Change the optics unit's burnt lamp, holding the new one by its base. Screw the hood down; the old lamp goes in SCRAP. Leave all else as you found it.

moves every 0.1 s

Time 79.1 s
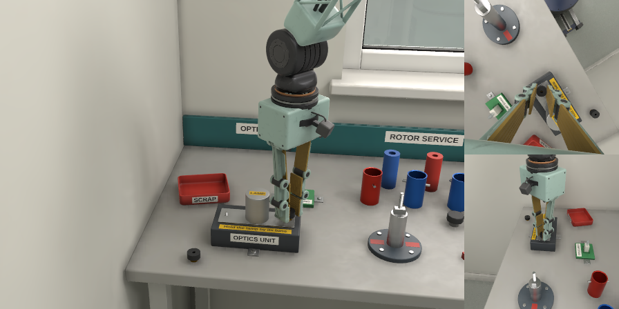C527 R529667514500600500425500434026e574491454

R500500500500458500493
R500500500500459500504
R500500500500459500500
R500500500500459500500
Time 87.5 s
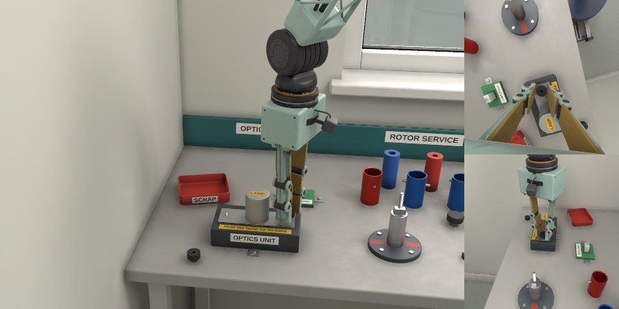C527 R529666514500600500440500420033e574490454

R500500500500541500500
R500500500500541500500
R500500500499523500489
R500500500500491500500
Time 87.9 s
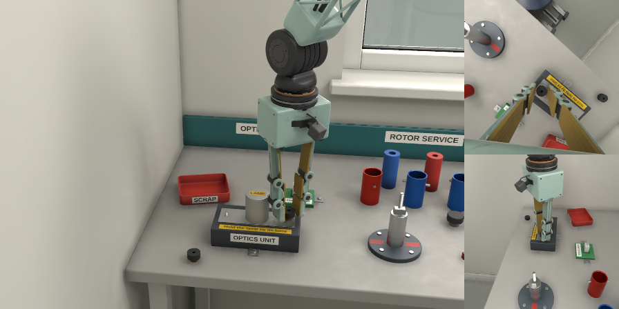C527 R529666514500600500409500459033e574491454

R500500500500467500500
R500499499500459500500
R500499500500459500500
R500499500500459500500
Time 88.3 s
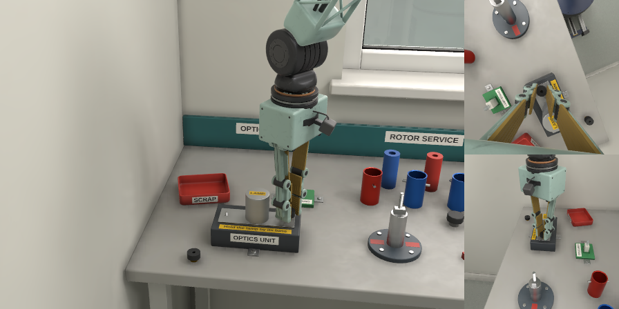C527 R529667514500600500441500419025e574491454

R500499500500458500494
R500499500500459500500
R500499500500459500500
R500499500500459500500
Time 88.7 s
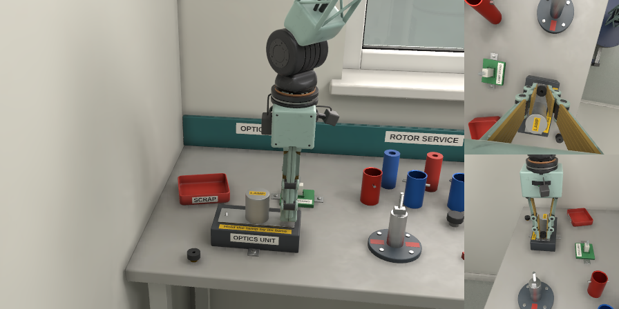C527 R529667514500600500498500400025e574491454

R500499500500459500500
R500499500500458500500
R500499500500458500500
R500499500500459500500
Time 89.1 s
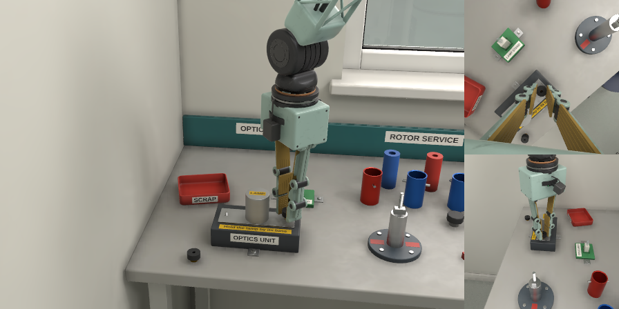C527 R529666514500600500556500417025e574491454

R500499500500462500500
R500499500500476500500
hold
R500499500500499500500
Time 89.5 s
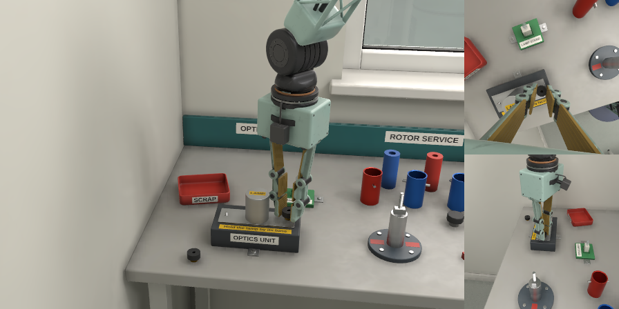C527 R529666514500600500582500442025e574491455

hold
R500499500500502500510
R500499500500517500508
R500499500500532500500
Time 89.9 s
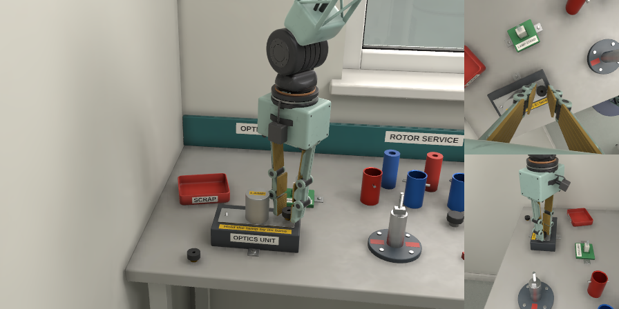C527 R529666514500600500572500430033e575491455

R500500500500540500500
R500501500500541500500
R500501499500542500500
R500500499500542500500
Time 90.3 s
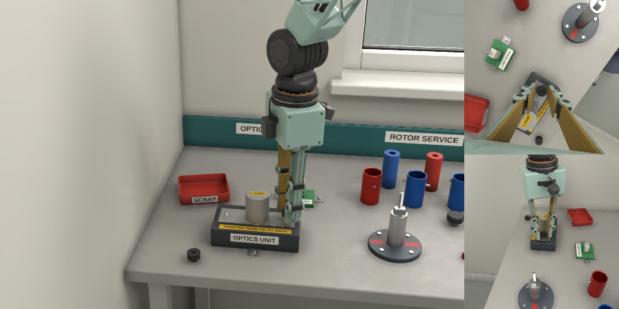C527 R529666514500600500519500402033e574490454

R500500500500541500500
R500500501500541500500
R500500500500541500500
R500500500500541500500
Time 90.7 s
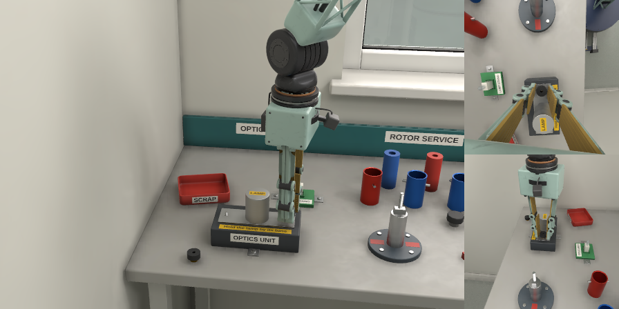C527 R529666514500600500467500406033e574490454

R500500500499541500500
R500500500499541500500
R500500500500541500500
R500500500500541500500
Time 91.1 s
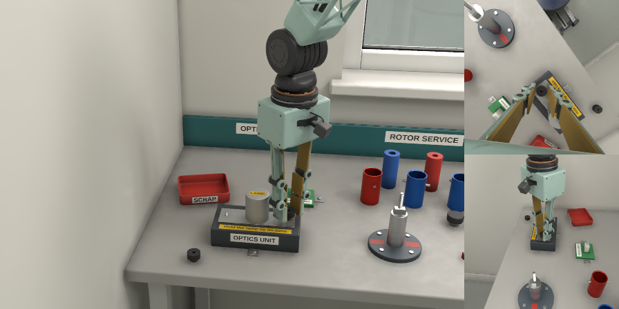C527 R529666514500600500419500441033e574491454

R500499500500523500488
R500500500500491500500
R500500499500467500500
R500500500500459500500
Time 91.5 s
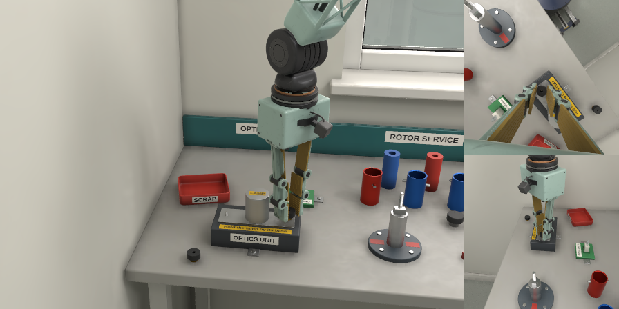C527 R529666514500600500424500434027e574491454

R500500500500458500500
R500500500500458500492
R500500500500459500500
R500500500500459500500
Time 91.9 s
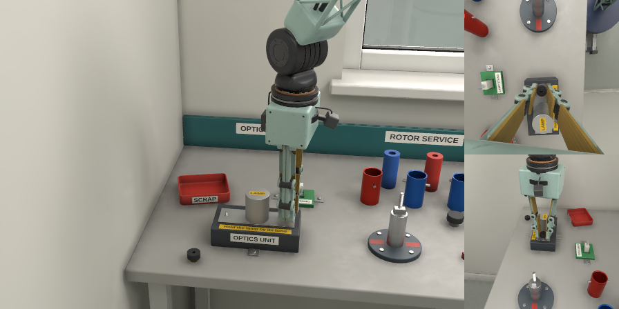C527 R529666514500600500476500403026e574491454

R500500500500459500500
R500500500500458500500
R500500500500458500500
R500500500500459500500
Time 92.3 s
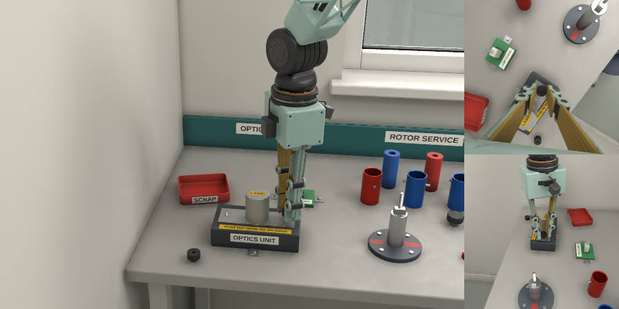C527 R529666514500600500536500407026e574491454

R500500500500459500500
R500500500500459500500
R500500500500464500510
R500500500500492500506
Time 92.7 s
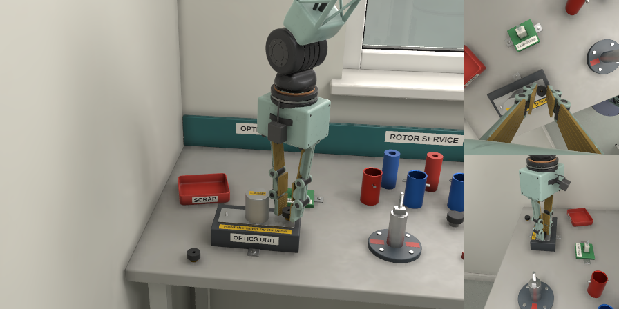C527 R529666514500600500578500437029e574491454

R500500500500523500500
R500500500500540500500
R500500500500542500500
R500500500500542500500
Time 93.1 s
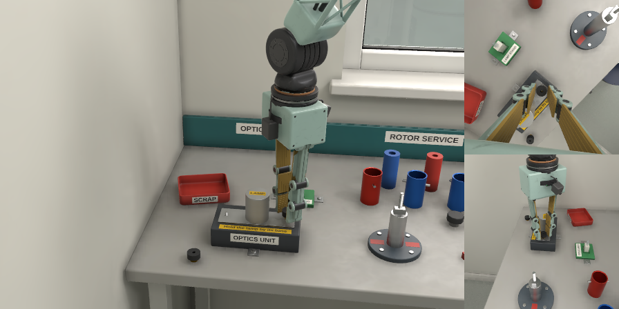C527 R529666514500600500541500409033e574491454

R500500500500541500500
R500500500500541500500
R500500500500541500500
R500500500500542500500
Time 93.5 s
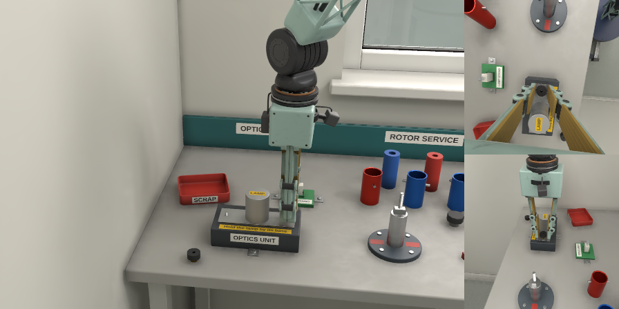C527 R529666514500600500474500403033e574491454

R500500500500542500500
R500500500500541500500
R500500500500541500500
R500500500500541500500
